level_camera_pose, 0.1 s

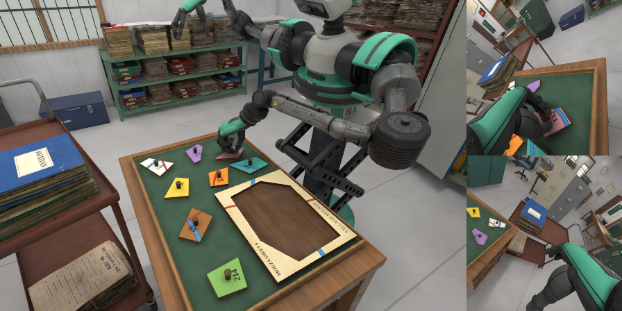R -148 155 1017, 0 100 0, -88 0 -47, 96, tips 15 -12 123, 21 106 124, 4 106 125, -13 107 122, -28 104 102. L -8 459 714, 0 100 1, 95 0 -30, 9, tips 15 -34 124, 24 -57 126, 7 -59 125, -10 -40 66, -22 -39 60. Base. Camera 489, -1 56 83, 100 1 0
R463539504500600500412500453096t500500500i500500500m500500500r500500500l500500500 L498615429500600501595500470009t500500500i500500500m500500500r500500500l500500500 B500500500

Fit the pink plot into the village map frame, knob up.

L498615429500600501595501470000t500495500i500507499m500505500
